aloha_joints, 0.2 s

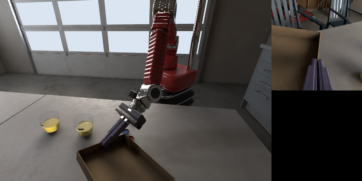R joints -35 55 93 -133 37 -26, 746 370 771, 88 9 -46, 10 -100 -1, 2. Camera 865 745 1180, -51 -73 -45, -81 58 -1
[-0.620, 0.952, 1.631, -2.320, 0.643, -0.446, 0.02]

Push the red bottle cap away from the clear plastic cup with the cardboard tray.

[-0.644, 0.919, 1.711, -2.331, 0.684, -0.402, 0.00]
